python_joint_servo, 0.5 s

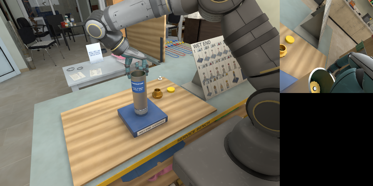R joints -4 35 39 78 -41 107 150, 444 134 1019, 0 0 -100, -28 -96 0, 36, tips 13 6 105, 13 72 106, 6 37 53. Torso joints 540. Base. Camera -7 364 1273, 74 -38 -56, -50 -86 -7
arm.servo_j([-0.075, 0.618, 0.679, 1.354, -0.708, 1.867, 2.613])
arm.gripper.move(0.036)
arm.move_thumb(0.013, 0.006, 0.105)
arm.move_index(0.013, 0.072, 0.106)
arm.move_middle(0.006, 0.037, 0.053)
torso.move(0.540)
base.move(0.000, 0.000, 0.000)

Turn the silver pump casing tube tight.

arm.servo_j([-0.015, 0.483, 0.738, 1.563, -0.817, 1.674, 2.344])
arm.gripper.move(0.039)
arm.move_thumb(0.013, 0.004, 0.105)
arm.move_index(0.013, 0.075, 0.106)
arm.move_middle(0.006, 0.037, 0.054)
